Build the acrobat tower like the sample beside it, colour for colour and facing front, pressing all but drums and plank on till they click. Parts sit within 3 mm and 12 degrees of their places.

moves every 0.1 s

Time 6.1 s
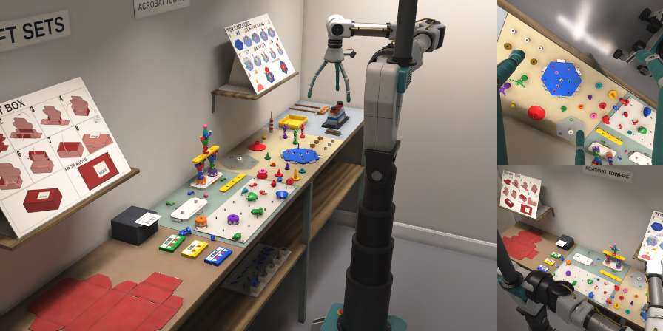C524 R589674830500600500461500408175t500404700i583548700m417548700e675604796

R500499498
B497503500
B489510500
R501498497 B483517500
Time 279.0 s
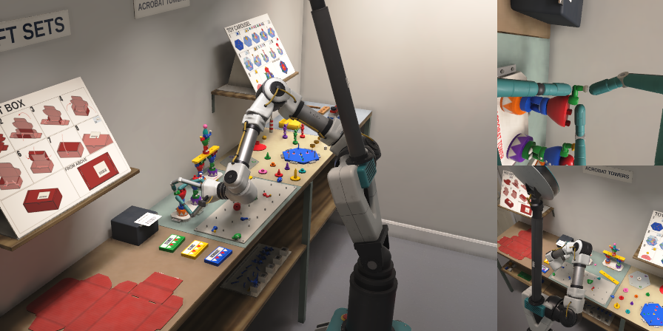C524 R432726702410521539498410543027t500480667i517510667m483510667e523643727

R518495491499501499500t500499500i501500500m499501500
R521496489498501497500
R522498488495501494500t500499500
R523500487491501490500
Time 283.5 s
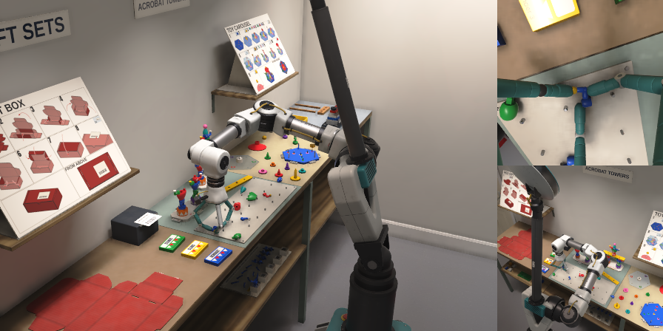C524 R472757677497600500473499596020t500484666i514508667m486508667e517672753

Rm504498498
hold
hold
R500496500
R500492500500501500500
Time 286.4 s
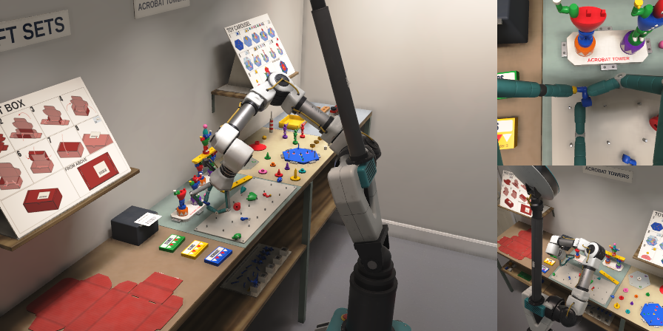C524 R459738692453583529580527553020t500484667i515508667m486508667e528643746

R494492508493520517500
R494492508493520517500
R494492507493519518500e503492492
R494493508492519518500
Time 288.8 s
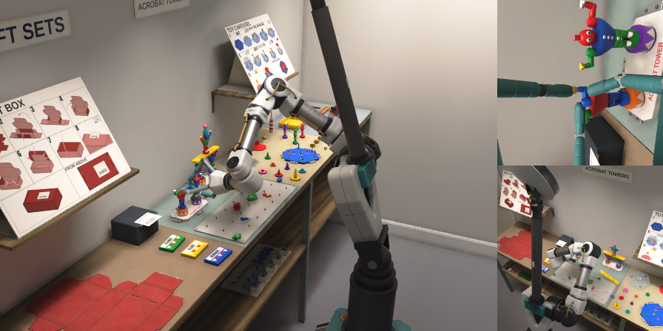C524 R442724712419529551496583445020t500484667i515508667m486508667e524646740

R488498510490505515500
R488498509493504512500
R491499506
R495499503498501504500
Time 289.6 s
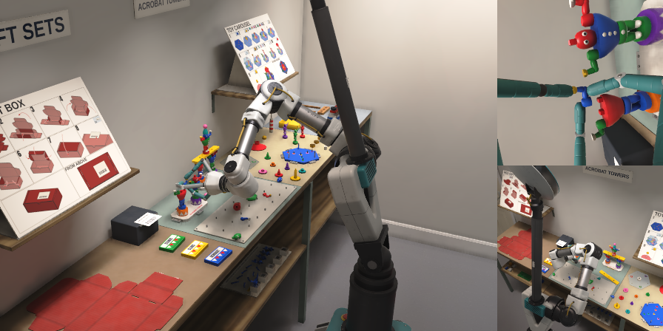C524 R438723716418522552480576437020t500484667i515508667m486508667e522650742

R501507498499498501500
R501509498
R500509498
R500506498
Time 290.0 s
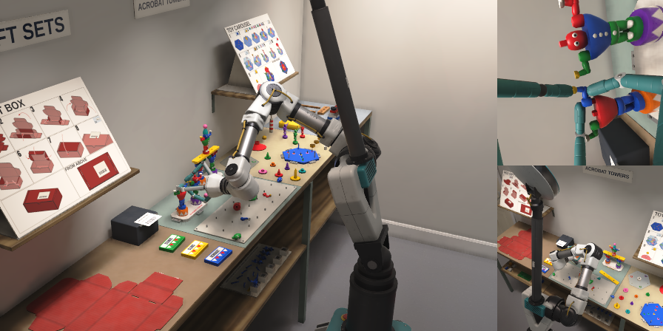C524 R438726715417522551481575436020t500484667i515508667m486508667e522651743

hold
hold
hold
R501499499m501499500
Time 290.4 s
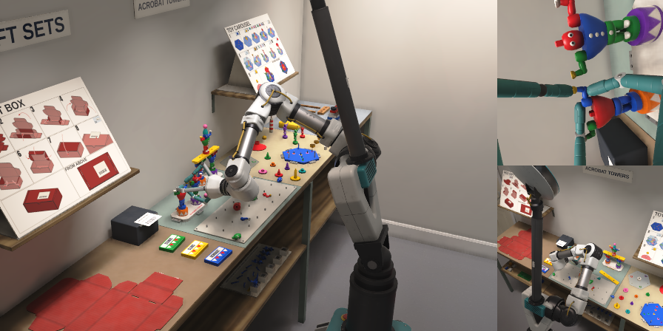C524 R437726715417522551481575436020t500484667i515508667m486508667e521652742

Rt500501500i499499500
Rt500499500i501500500m500501500
Rt500498500i501501500m499501500
Ri501501500
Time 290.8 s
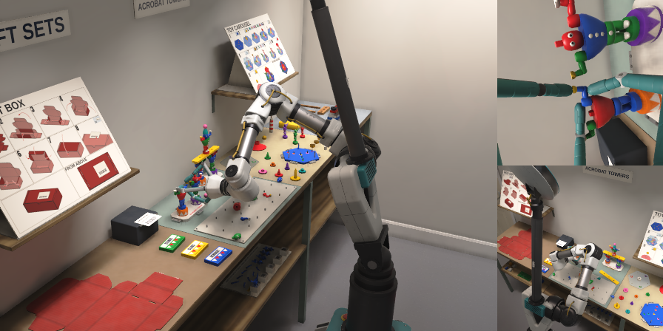C524 R438726715417522551481575436023t500482667i516509668m485509667e521652742

hold
hold
R504498497m499501500
R509497494e499497496
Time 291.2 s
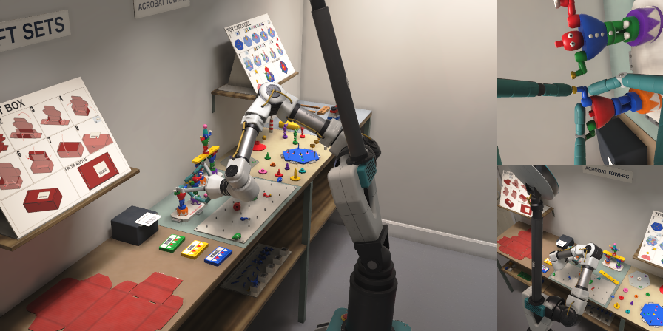C524 R438726715417522551481575436024t500482667i516509668m484509668e521652742

R513496491
R515495489t500497501i502501500m497501500
R516494489499500498500t500496501i503502500
R515493489497500496500m498501500
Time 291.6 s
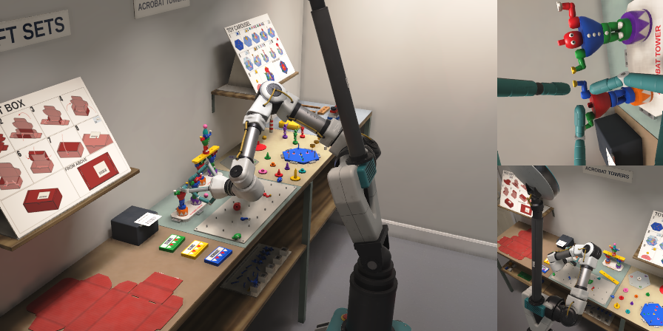C524 R442725712417523550482575436030t500478668i519511668m481510668e521650741

R513492490493501492500t500499500
R509491491490501489500
R506491492487502486500
R503490493485502483500e513495527
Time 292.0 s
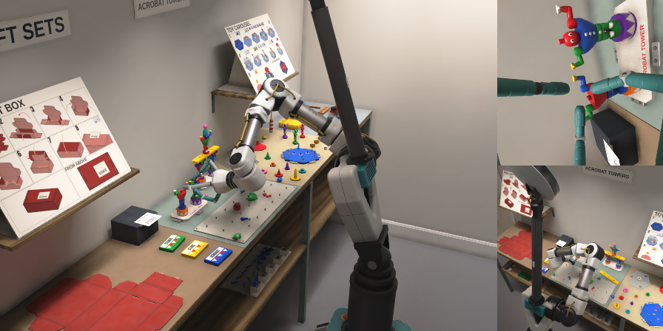C524 R445724710421537549489569429031t500478668i519511668m481511668e524649745

R501490494483502482500
R499490494483502481500
R497491495482502481500
R496491495483503481500
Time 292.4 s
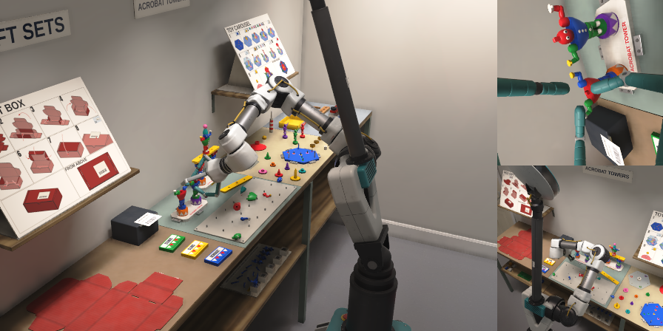C524 R446723708432560542499557418031t500478668i519511668m481511668e528648753

R495491496483503480500
R495492497483503480500
R494493497483504480500
R493493498484504480500
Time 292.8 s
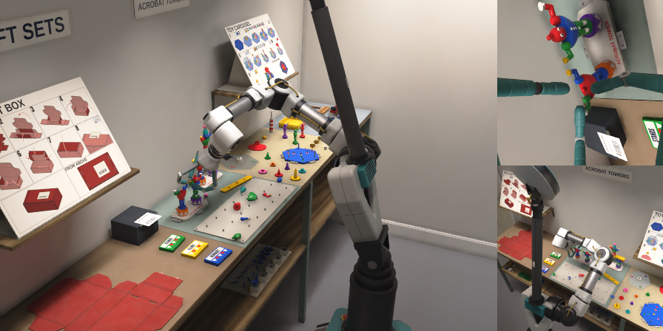C524 R445723707448579532506540409031t500478668i519511668m481511668e528652759

R493494498484504480500
R493494498484504480500
R493496497485505480500
R493497498485505480500
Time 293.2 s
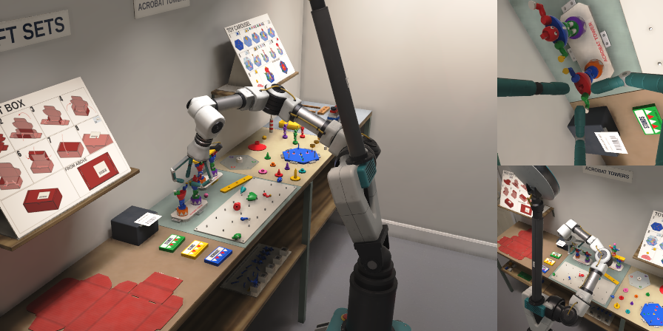C524 R444722706468593520508523403031t500478668i519511668m481511668e525658760

R493499497486505480500
R493501498486505480500
R494503498487505481500
R494506499489504483500
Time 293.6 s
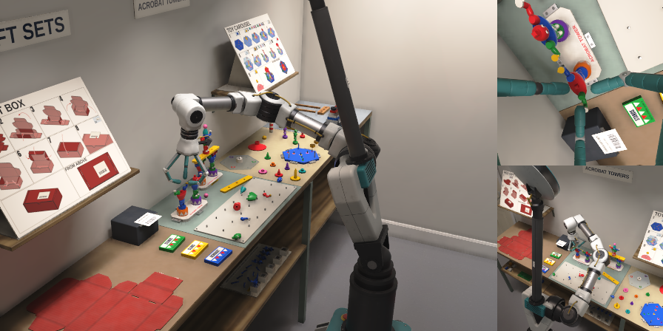C524 R443723705489599506506507400031t500478668i519511668m481511668e521664755

R496509499491503487500
R497512499494502490500
hold
hold
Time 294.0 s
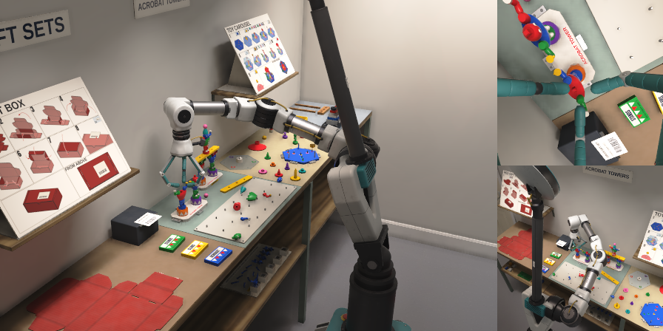C524 R443726704500600500504500400031t500478668i519511668m481511668e518668752

hold
R501500499
hold
hold
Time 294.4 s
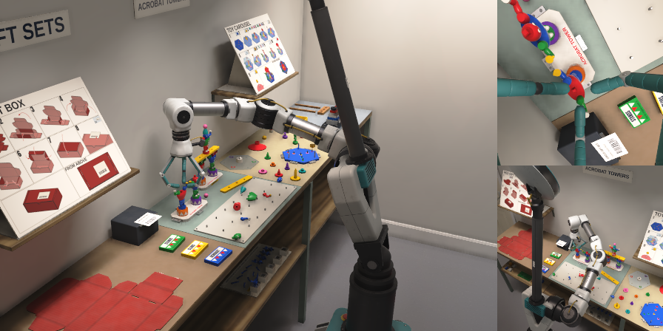C524 R443727704500600500504500400031t500478668i519511668m481511668e517669752

R501504499
R501508499500501500500
R501512499
R501512499
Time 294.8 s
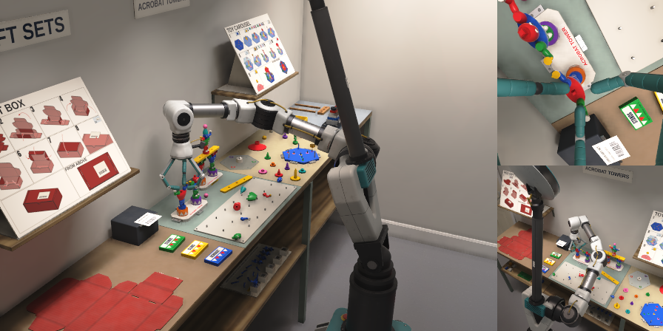C524 R443729704500600500503500400031t500478668i519511668m481511668e517670752

R501509499500499500500
R501505499500497500500
R501505499
R500508499
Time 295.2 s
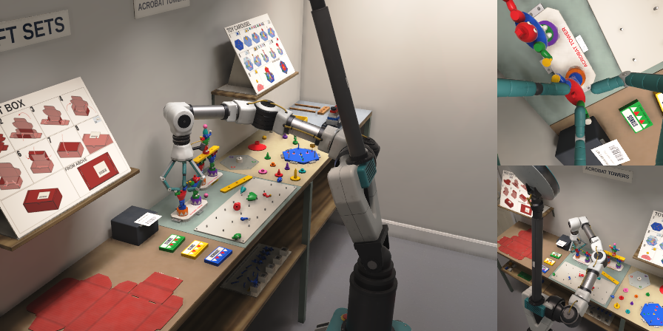C524 R443731704500600500505500400030t500479667i519511668m481511667e517671753

R500510499
R500512499500499500500
R500514499t500498502
R500516499t500497503m499501502
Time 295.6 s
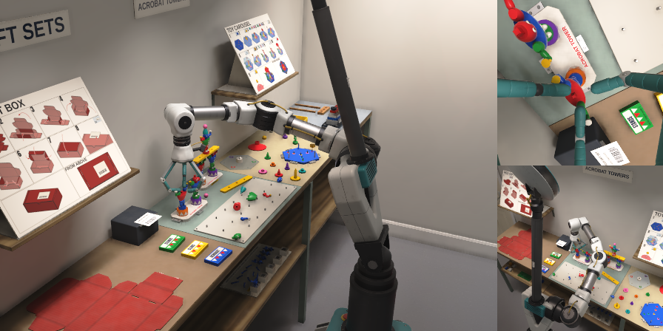C524 R443732704499600500506500400029t500481664i519511668m482511666e517672753

R500518499
R500520499t500495505m498501503
R500522499t500494507m498501504
R500524499
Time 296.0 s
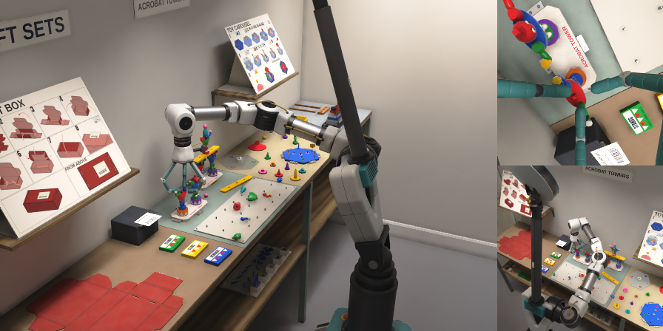C524 R443732704498600500506500400029t500481663i519511668m482511665e517672753

R500525499t500493509m497501506
Rt500492510
Rt500491510
Rt500491510m496500507
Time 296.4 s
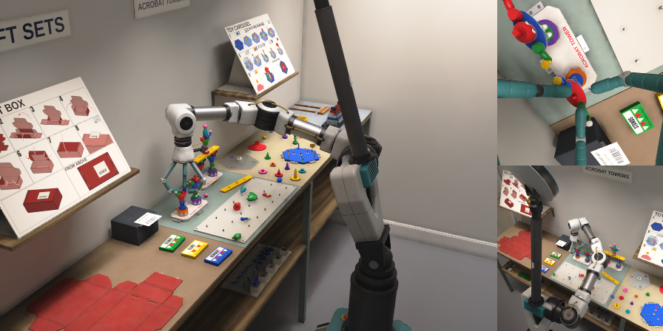C524 R443732704498600500506500400029t500482663i519511668m482512665e517672753

hold
Rm496500508
R500524498
R500522499m495500509
R500519499t500492510
R500516499m495501509
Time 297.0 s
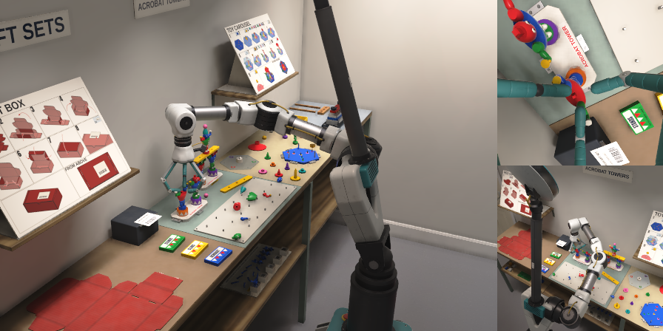C524 R443732704498600500506500400029t500481665i519511668m482511666e517672753

R500514499m494501509
R500511499
R500509499
R500507499t500493506
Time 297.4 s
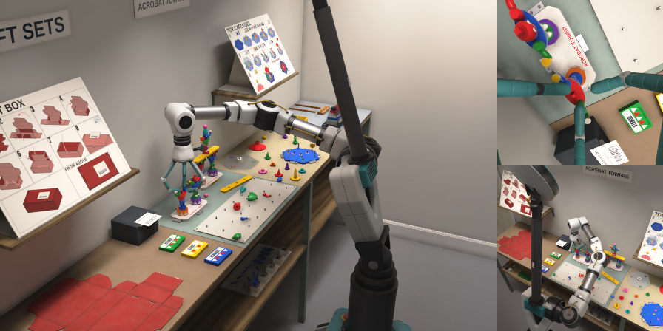C524 R443731704499600500507500400029t500479668i519511668m482509669e517672753

R500504499m493503506
R500499500t500493505
R501493500m493504504
R501488500m493505503
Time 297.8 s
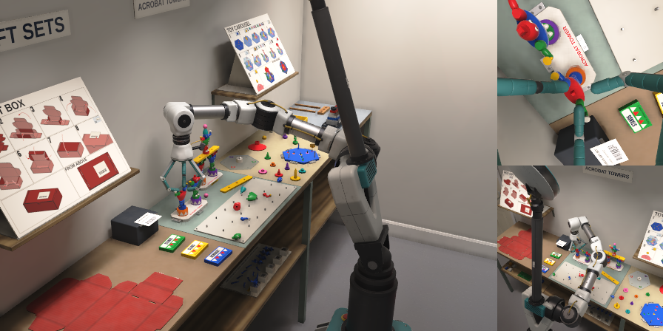C524 R443730704500600500507500400035t500475672i519511668m478511672e517671752

R501485499t500495501
R502486499t500501498m501500498
R502491498t500505496m505498496
Rt500505496m505498495
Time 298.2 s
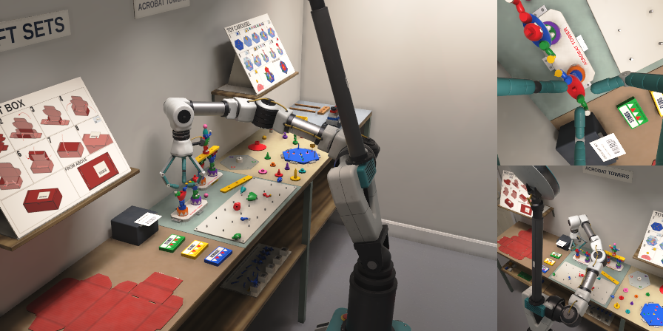C524 R443726704500600500506500400034t500476669i519511668m479512670e517669752

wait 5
R501501499
hold
hold
hold
R497505500t500497500i502501500m498501500
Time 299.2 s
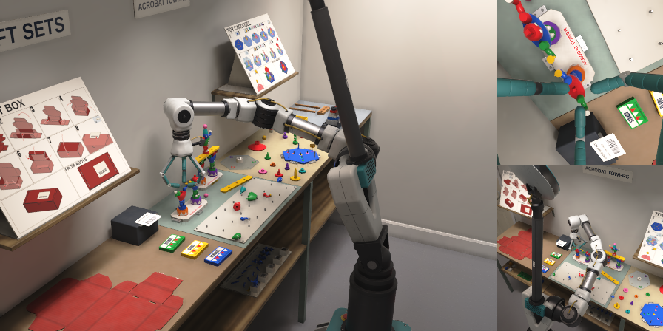C524 R443727704500600500506500400032t500478668i519511668m480511667e517669752

R495510501
R493516502i502501500m498501500
R493519502
R495520502
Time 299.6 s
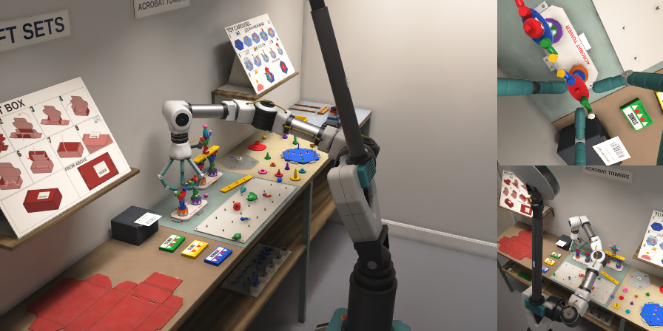C524 R441730705500600500506500400037t500475668i522512668m478512668e517671752

R496521501
R498520500
R499518500
R500513499
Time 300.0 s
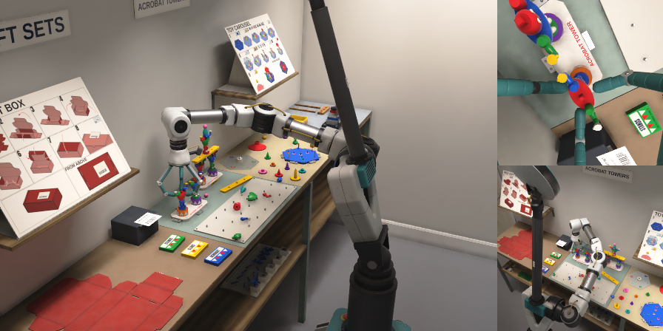C524 R440737706500600500507500400037t500475668i522512668m478513668e516674752

R500507499
hold
Rt500503500i497498500m503499500
Rt500505500i495497500m504498500
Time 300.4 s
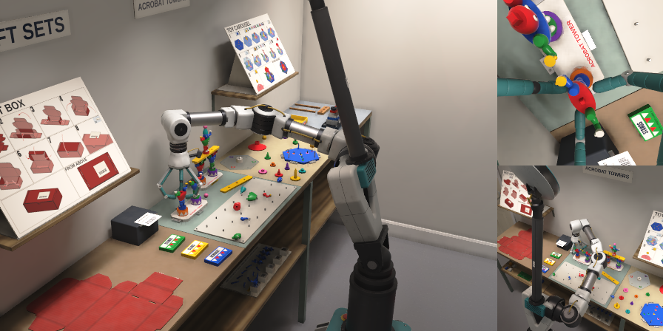C524 R440738706500600500507500400036t500476668i521512668m479512668e516675752

Rt500505500m504497500
Rt500505500i495497500m504497500
Rt500501500i498499499m501500500
Rt500503498i495497497m504498498
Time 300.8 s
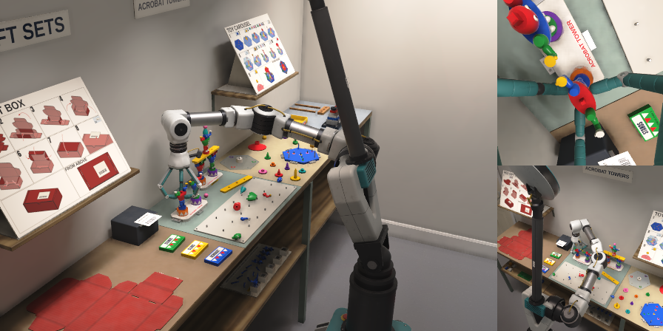C524 R440738706500600500507500400028t500480668i518510668m482510668e516675752

Rt500507495i491495494m508496495
Rt500509495i490494494m510495494
Rt500507496
Ri490494495m508496496
Rt500506497
hold
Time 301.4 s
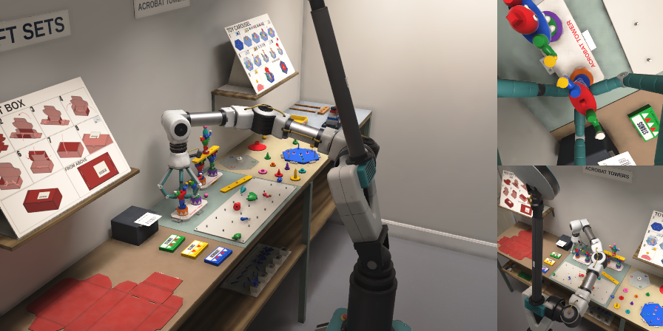C524 R440739706500600500507500400025t500482666i517510667m483509666e516675752

hold
hold
hold
R501498499
Rm509497496
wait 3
R500494499
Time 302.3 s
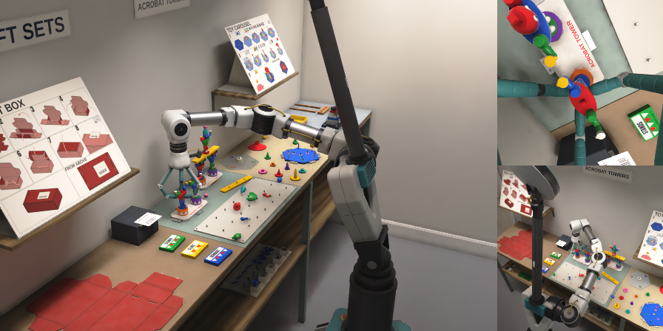C524 R440738706500600500507500400025t500482666i517510667m484510666e516675752

R500489499
R500484499
R501482499
R501482499
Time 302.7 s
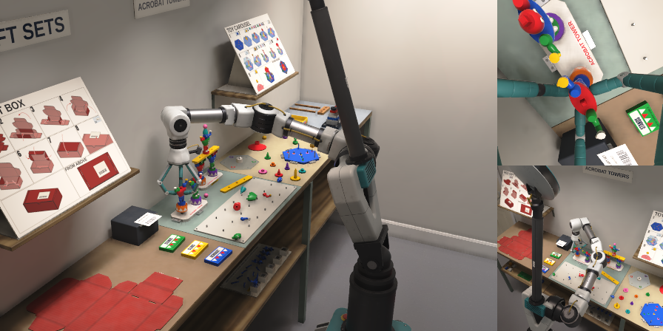C524 R440734706500600500506500400025t500482666i517510667m484510666e516673752

R501483499
hold
R501492499
hold
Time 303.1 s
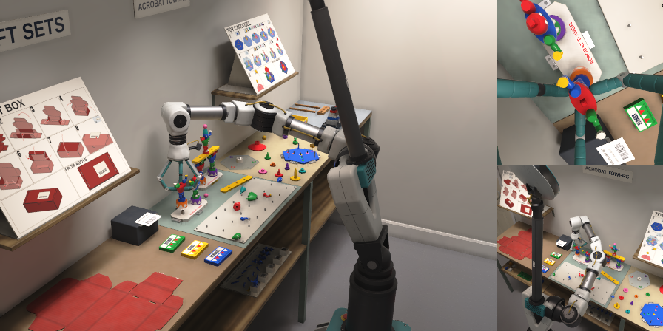C524 R440731706500600500506500400025t500482666i517510667m484510666e516672751

hold
hold
hold
R501499499500493500500t500505498m509498496
R501499499500484500500
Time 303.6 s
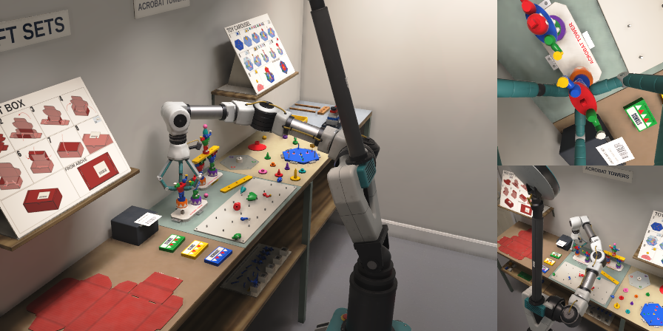C524 R440731706500600500507500400025t500482666i517510667m484510666e516671751

R501499498500471500500
R501499498500459500500
R501499498500447501500
R501499499500437501500
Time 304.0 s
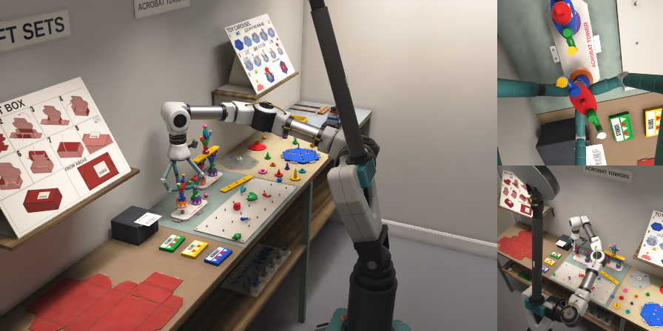C524 R440731706500600499543499410025t500482666i517510667m484510666e516672751

R501499499500431501500
R501499499500428500500
R501499499501427500500
R501499499501427500500
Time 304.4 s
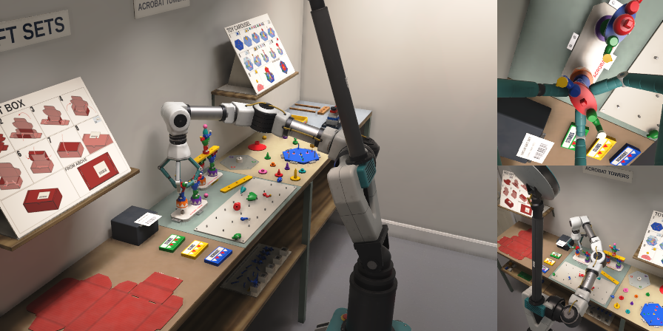C524 R440731706500600499592500461025t500482666i517510667m484510666e516673751

R500499499500426500500
R500499499500426500500
R500499498500426500500
R501498499500426501500
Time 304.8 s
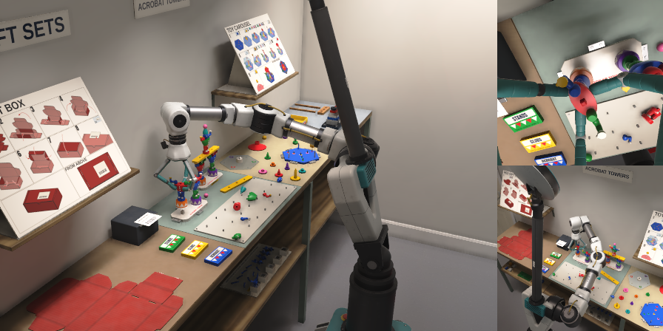C524 R440731706501600500593499536025t500482666i517510667m484510666e515674750

R501498499500426501500
R501498499500428500500
R501499499500432500500
R501499498500439500500
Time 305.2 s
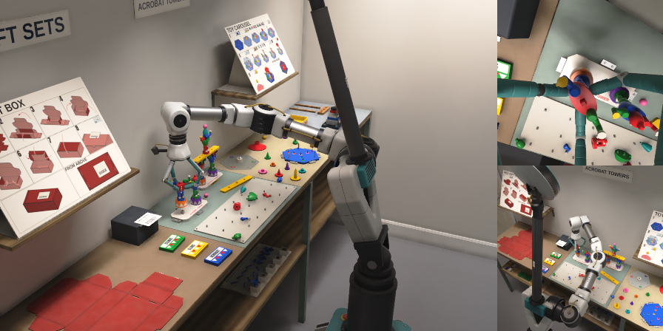C524 R440731706500600500543500590025t500482666i517510667m484510666e515674751

R501499499500450500500
R502499499500462500500
R503499498500476500500
R505499497
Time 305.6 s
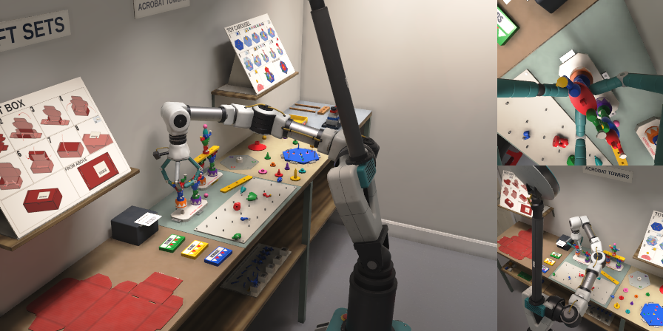C524 R440731706500600500498500600025t500482666i517510667m484510666e515675751

hold
R503499497
Ri489494494
hold
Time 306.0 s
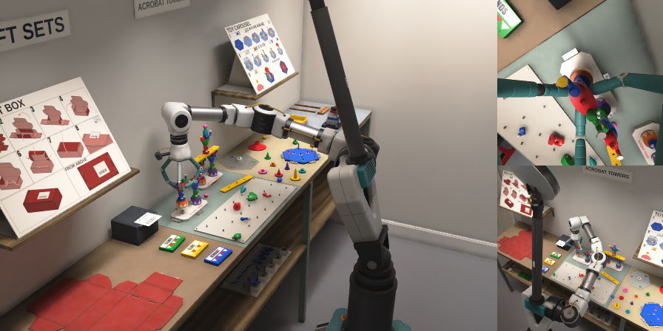C524 R441731705500600500494500600025t500482666i517510667m484510666e516675751

hold
hold
R501501499
R502504498501500501500e501499501
R502508498501500502500e500503503
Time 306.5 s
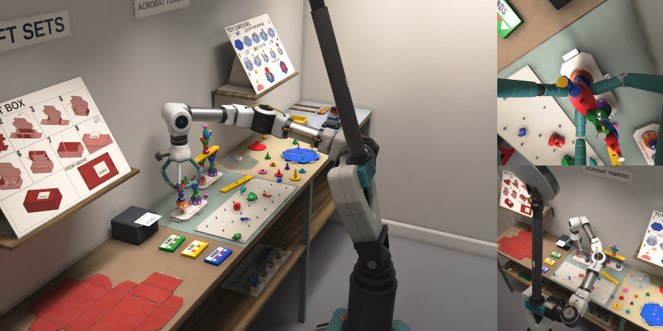C524 R441732705500600500494500600025t500482666i517510667m484510666e516675752

R502509498e501503504
R502510498
R502510499501500501500
R502509499
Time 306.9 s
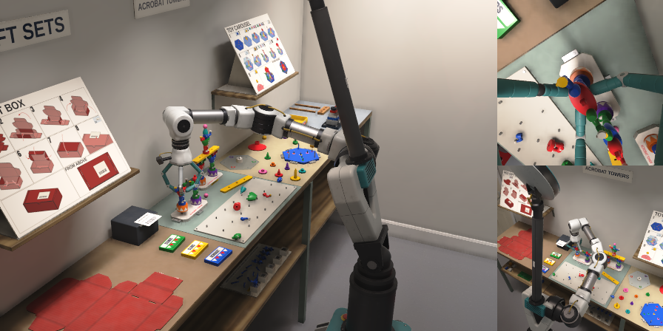C524 R441735705498600501494499600025t500482666i517510667m484510666e516675753

R501507499
hold
hold
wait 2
R501503499
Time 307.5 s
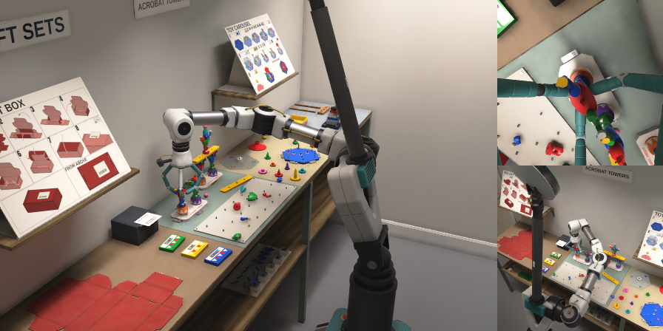C524 R441737705498600501494498600025t500482666i517510667m484510666e516676754

R501507499t500503499i491496496m506498498
R501508499t500501500i497499499m502499500
Rt500499500i501500500m500501500
Ri501500500m499501500
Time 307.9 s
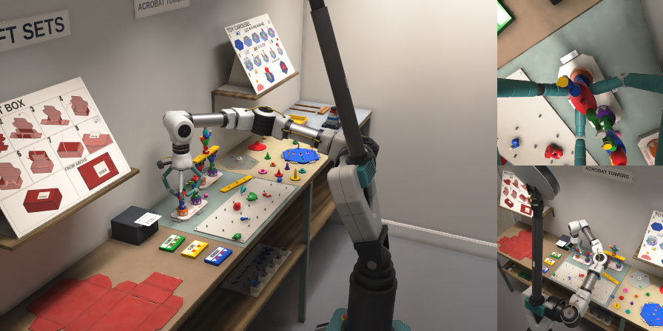C524 R441739705498600501494498600027t500481667i518510668m483510667e516677754

Rt500498499i501500499m499501499
Rt500498500i501501500m498501500
Rt500498500i501501500
Ri501501500
Rt500499500
Rt500499501m499500501
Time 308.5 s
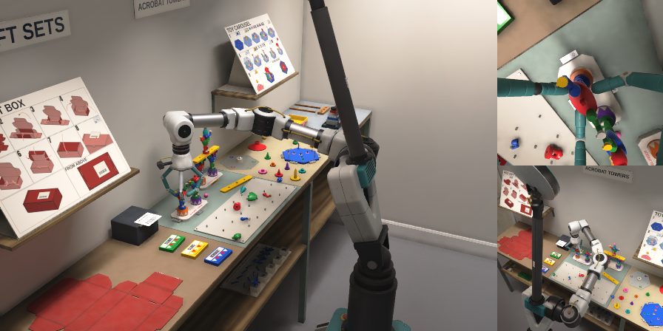C524 R441739705498600501494498600034t500477667i520512667m480512668e516678754

Rt500499501
hold
Rt500499500
Rm499500500
hold
R501497499
R501491499
R501483499
R501475498
